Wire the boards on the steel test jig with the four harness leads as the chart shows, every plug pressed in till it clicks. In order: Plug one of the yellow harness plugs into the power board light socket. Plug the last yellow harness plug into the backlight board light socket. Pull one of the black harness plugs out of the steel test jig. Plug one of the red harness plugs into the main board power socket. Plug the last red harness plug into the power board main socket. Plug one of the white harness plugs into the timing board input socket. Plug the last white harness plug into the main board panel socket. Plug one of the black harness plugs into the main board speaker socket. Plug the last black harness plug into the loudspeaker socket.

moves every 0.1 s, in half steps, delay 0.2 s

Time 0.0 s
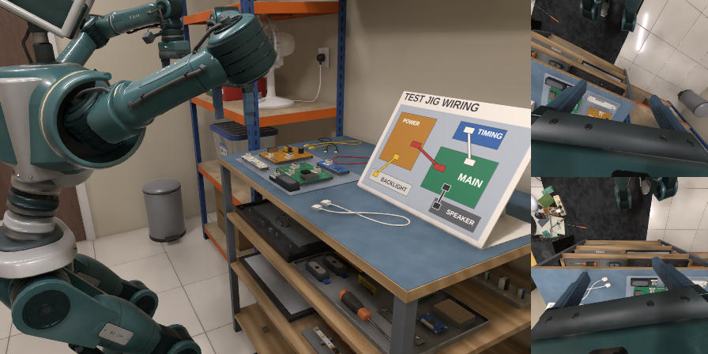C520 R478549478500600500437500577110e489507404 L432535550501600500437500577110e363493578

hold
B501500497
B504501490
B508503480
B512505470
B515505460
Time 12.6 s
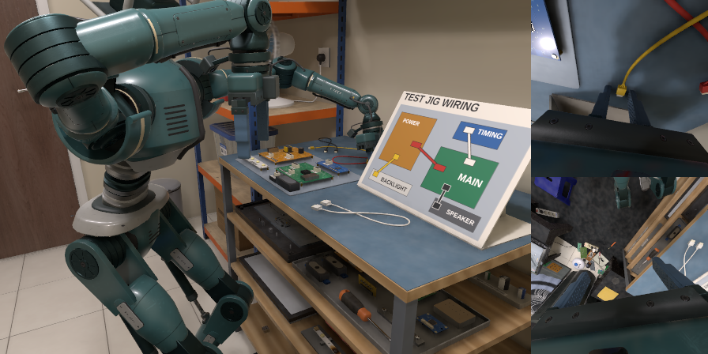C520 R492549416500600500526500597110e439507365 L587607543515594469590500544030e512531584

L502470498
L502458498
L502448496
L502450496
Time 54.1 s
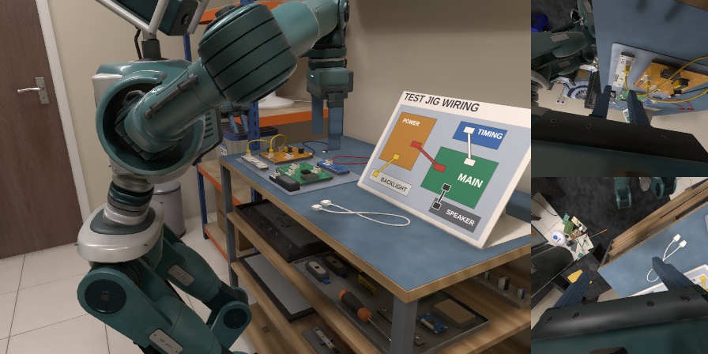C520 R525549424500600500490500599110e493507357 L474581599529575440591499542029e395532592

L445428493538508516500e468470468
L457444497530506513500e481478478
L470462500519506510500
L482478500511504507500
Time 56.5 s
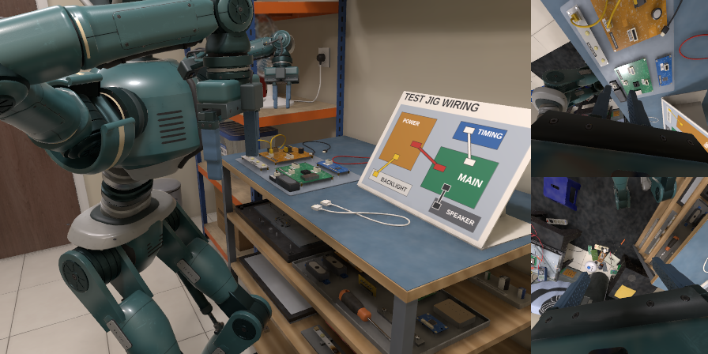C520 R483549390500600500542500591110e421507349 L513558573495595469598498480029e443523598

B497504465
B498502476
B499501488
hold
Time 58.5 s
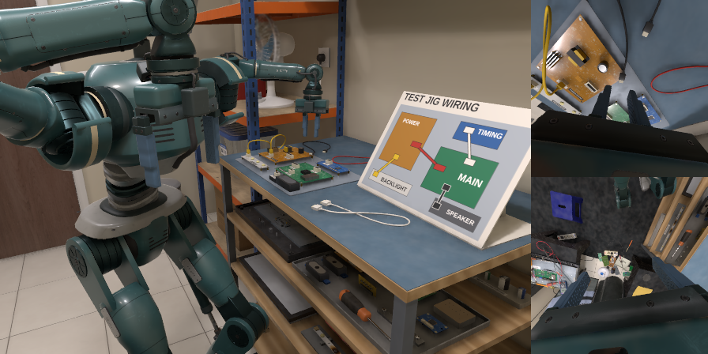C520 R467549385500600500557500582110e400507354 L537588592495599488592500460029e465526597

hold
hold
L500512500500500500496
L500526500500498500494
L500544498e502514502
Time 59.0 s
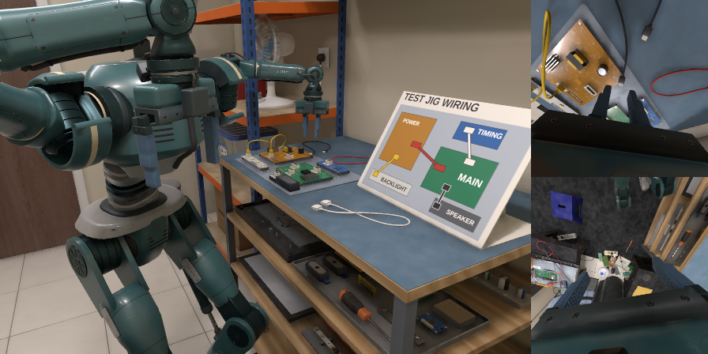C520 R467549385500600500557500582110e400507354 L537589592495599489592500460029e465526597

L500556498500498500500e502516502
L500554498e506514501
L500544498502498500500
L500530496
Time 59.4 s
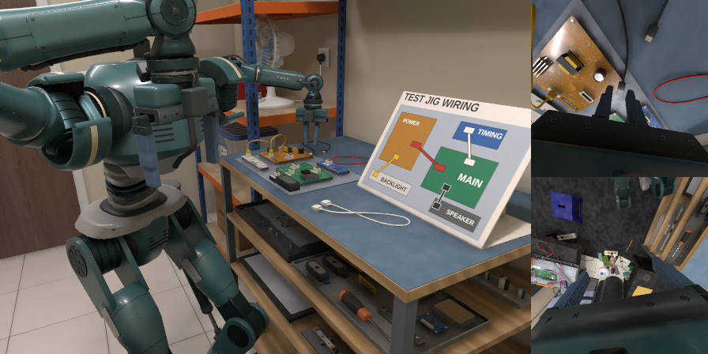C520 R467549385500600500557500582110e400507354 L537598592495599488592500461023e466528598

L500518496
hold
L500504500
L500504500498500500496
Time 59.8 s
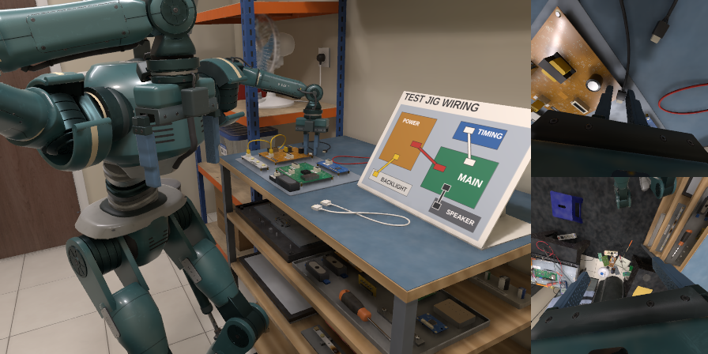C520 R467549385500600500557500582110e400507354 L537604592495599489593501462023e467530598

hold
hold
hold
hold
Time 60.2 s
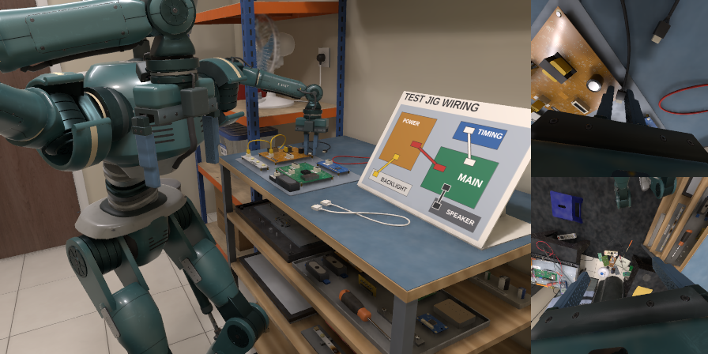C520 R467549385500600500557500582110e400507354 L537604592495599489593501462020e467530598

hold
hold
L502506500500500498497
hold
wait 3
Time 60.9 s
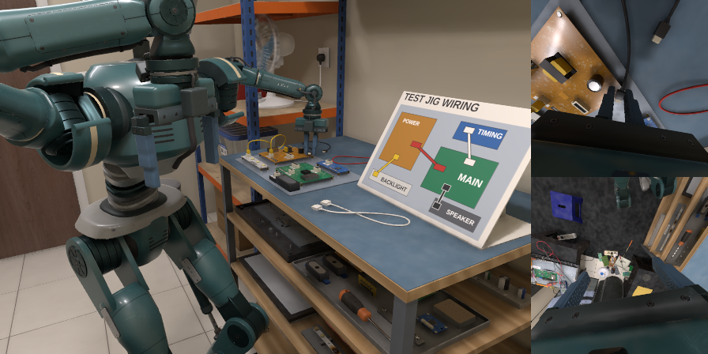C520 R467549385500600500557500582110e400507354 L537604592495599489593500463017e467529598

L504502498
L504500498
L502502498
L502504500
L500504500500500500483
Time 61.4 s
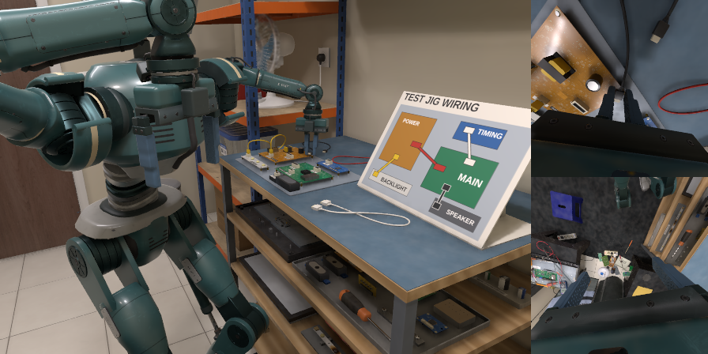C520 R467549385500600500557500582110e400507354 L537604591495599489593500463017e467529598

hold
hold
hold
hold
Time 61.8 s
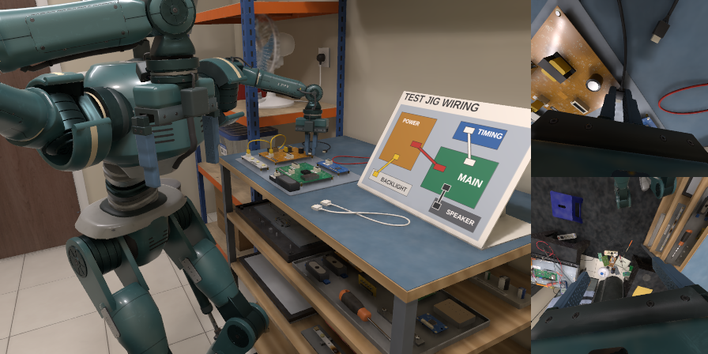C520 R467549385500600500557500582110e400507354 L537604591495599489593500463013e467529598

hold
L504496500
L506486501500498500500
L513468505500488500500
L523452509500476502500e512494499
L540434515500462502500e526496499
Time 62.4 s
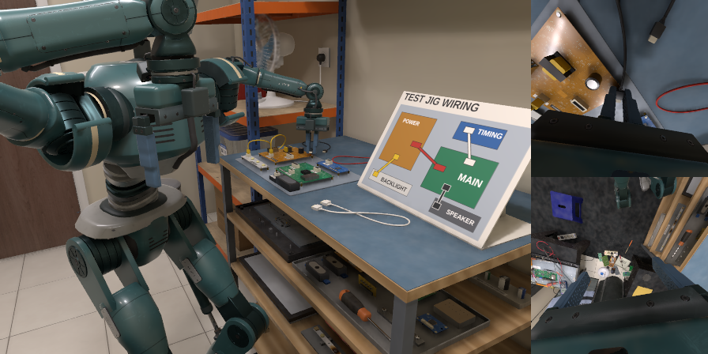C520 R467549385500600500557500582110e400507354 L538602592496599489593500464013e467529598

L555424520502450504500e538494497
L563422525504442503500
L568432528504436503500
L566454530506434503500
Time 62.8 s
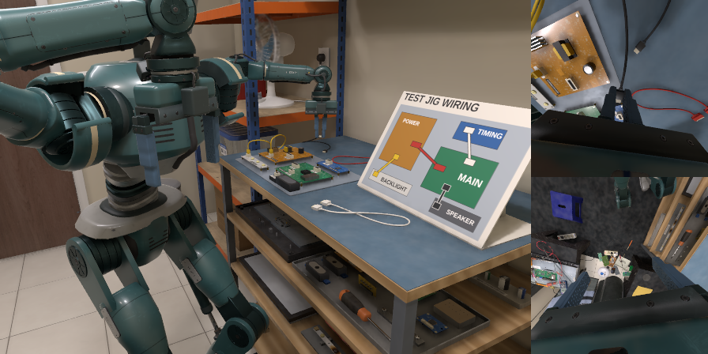C520 R467549385500600500557500582110e400507354 L547587595497599489600502495013e473528597

L562482531508434503500
L560514529508434501500
L558542527508434501500e557520485
L554566528508434501500
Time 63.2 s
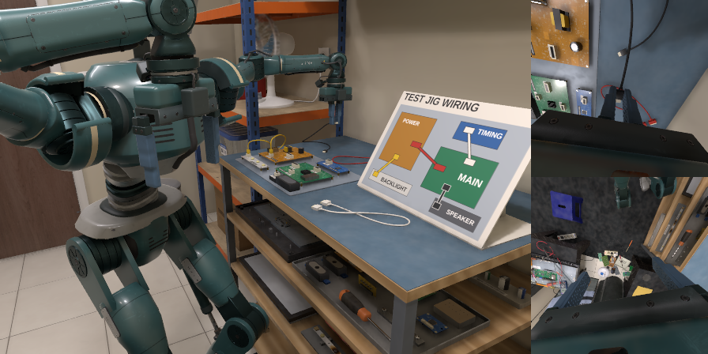C520 R467549385500600500557500582110e400507354 L561580602499600492590505543013e486526595

L553578524508436501500
L547582521508440501500
L541578519508448501500
L532566516508460501500
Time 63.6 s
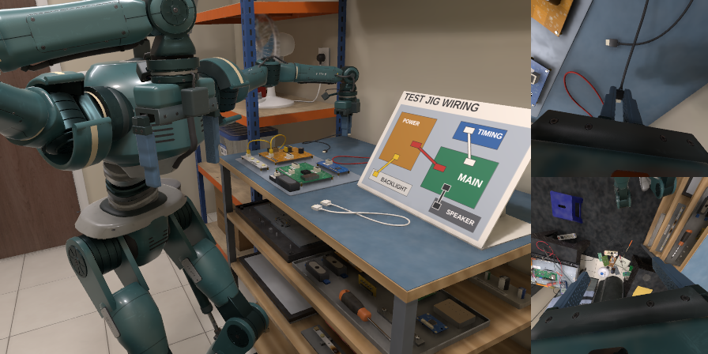C520 R467549385500600500557500582110e400507354 L573594607500600496559503581013e499530591

L523552509506472501500
L513536505502484500500
L504522503
L500512502
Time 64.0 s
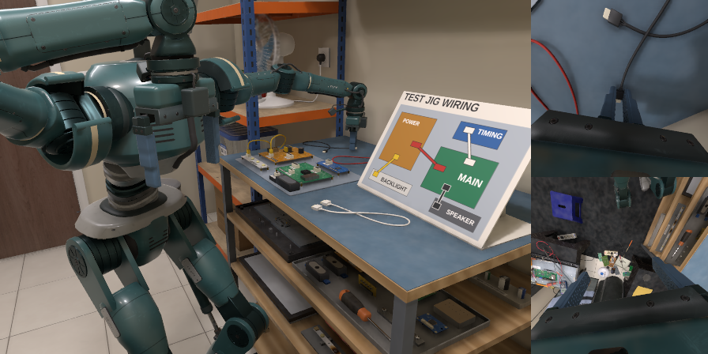C520 R467549385500600500557500582110e400507354 L580607610499600500535500594013e511536585

L500508500
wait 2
L500504500
L500500500500500502517
hold
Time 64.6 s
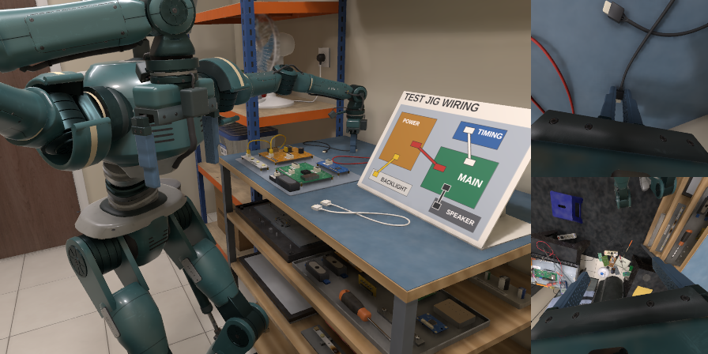C520 R467549385500600500557500582110e400507354 L580608610500600500533500594013e512536584

hold
hold
L498498502
L500492500
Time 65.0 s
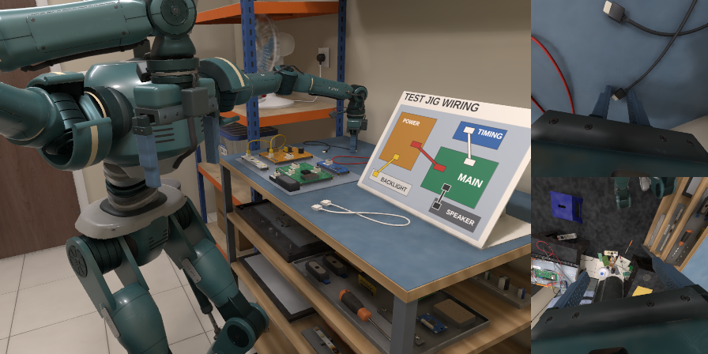C520 R467549385500600500557500582110e400507354 L580608610499600500533500594030e512537583

L502484500
L502470500
L504458500
L506452497
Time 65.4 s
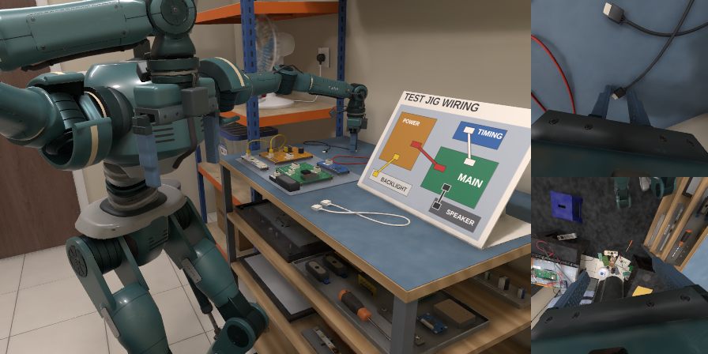C520 R467549385500600500557500582110e400507354 L580607610499600500533500594030e512536584

L505454495
L504462498
L504474498
L504488500
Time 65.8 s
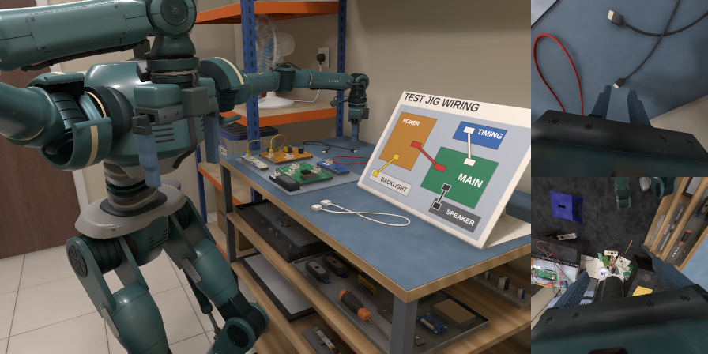C520 R467549385500600500557500582110e400507354 L581597610499600500533500594030e511535584

L502498500
L500500500
hold
hold
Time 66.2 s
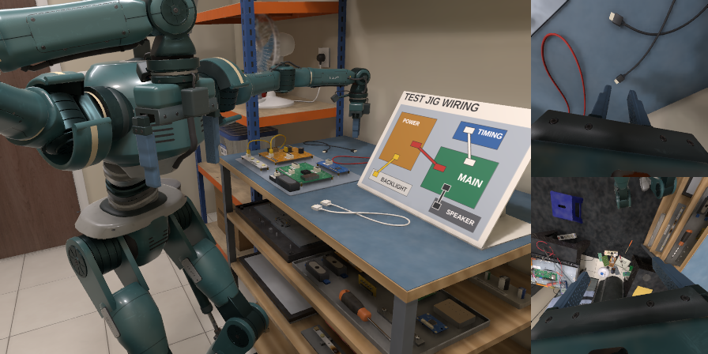C520 R467549385500600500557500582110e400507354 L582593609499600500533500594030e511535584

L511500493495502493500
L524500483488504485500
L543496471479506476500
L559490459472510467500
L572482445465510458500
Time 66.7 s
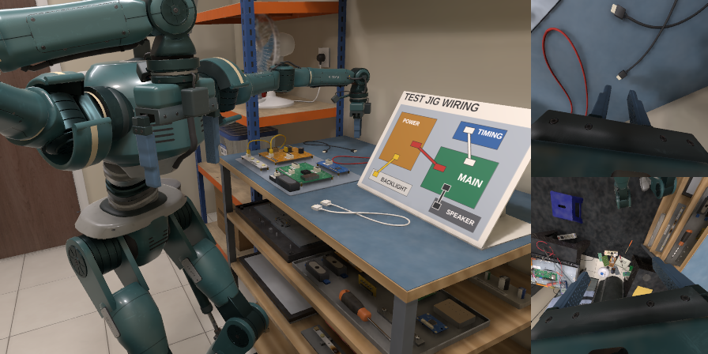C520 R467549385500600500557500582110e400507354 L584593608504600496535502594030e511535584

L579470440460508450500
L577452438459506444500
L571434441461502442500
L560416444463496442500
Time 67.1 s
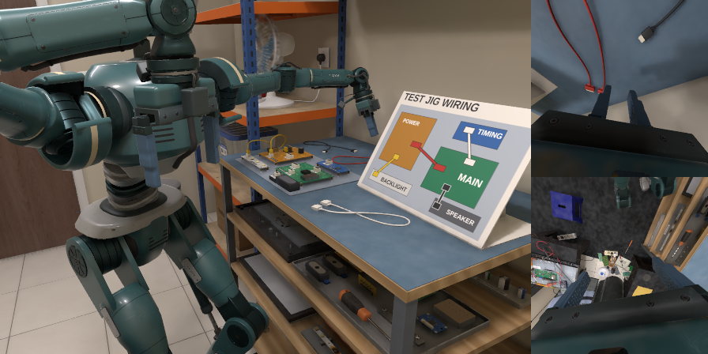C520 R467549385500600500557500582110e400507354 L599589597532590470543514589030e512535583

Re498500500 L552402445463492442500e455500528
L540388449463488442500
L530378452463484442500
L519370457463480446500
